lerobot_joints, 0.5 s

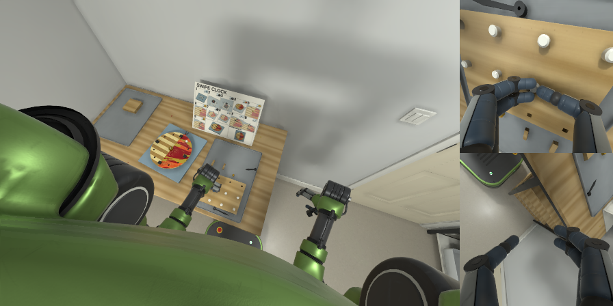R joints 11 -14 110 -14 -102 -69, 384 -253 978, 24 35 -91, 52 74 42, 56, tips 0 -37 145, 12 36 147, -12 36 147. L joints -5 -20 97 -22 -82 -76, 312 198 871, 3 -31 -95, -8 95 -31, 1, tips 0 9 129, 12 -8 131, -12 -9 131. Torso joints 842. Base. Camera 91 21 1828, 43 16 -89, 34 -94 0
{"right_j1.pos": 11.3, "right_j2.pos": -13.8, "right_j3.pos": 109.9, "right_j4.pos": -13.8, "right_j5.pos": -101.9, "right_j6.pos": -68.6, "right_grip.pos": 44, "right_thumb_x.pos": 0.0, "right_thumb_y.pos": -36.8, "right_thumb_z.pos": 144.9, "right_index_x.pos": 11.5, "right_index_y.pos": 36.0, "right_index_z.pos": 146.7, "right_middle_x.pos": -11.5, "right_middle_y.pos": 36.0, "right_middle_z.pos": 146.6, "left_j1.pos": -5.3, "left_j2.pos": -20.1, "left_j3.pos": 97.2, "left_j4.pos": -21.9, "left_j5.pos": -81.7, "left_j6.pos": -75.6, "left_grip.pos": 1, "left_thumb_x.pos": 0.0, "left_thumb_y.pos": 8.9, "left_thumb_z.pos": 129.4, "left_index_x.pos": 11.5, "left_index_y.pos": -8.4, "left_index_z.pos": 130.6, "left_middle_x.pos": -11.5, "left_middle_y.pos": -9.4, "left_middle_z.pos": 130.9, "t1.pos": 842.2, "forward.pos": 0.0, "left.pos": 0.0, "turn_left.pos": 0.0}

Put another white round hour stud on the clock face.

{"right_j1.pos": 11.3, "right_j2.pos": -13.7, "right_j3.pos": 109.9, "right_j4.pos": -13.9, "right_j5.pos": -101.9, "right_j6.pos": -68.6, "right_grip.pos": 44, "right_thumb_x.pos": 0.0, "right_thumb_y.pos": -36.9, "right_thumb_z.pos": 144.9, "right_index_x.pos": 11.5, "right_index_y.pos": 36.4, "right_index_z.pos": 146.7, "right_middle_x.pos": -11.5, "right_middle_y.pos": 36.0, "right_middle_z.pos": 146.6, "left_j1.pos": -5.3, "left_j2.pos": -21.0, "left_j3.pos": 101.6, "left_j4.pos": -21.8, "left_j5.pos": -85.0, "left_j6.pos": -76.8, "left_grip.pos": 0, "left_thumb_x.pos": 0.0, "left_thumb_y.pos": 7.1, "left_thumb_z.pos": 128.3, "left_index_x.pos": 11.5, "left_index_y.pos": -6.3, "left_index_z.pos": 129.4, "left_middle_x.pos": -11.5, "left_middle_y.pos": -7.2, "left_middle_z.pos": 129.5, "t1.pos": 842.2, "forward.pos": 0.0, "left.pos": -0.1, "turn_left.pos": 0.0}
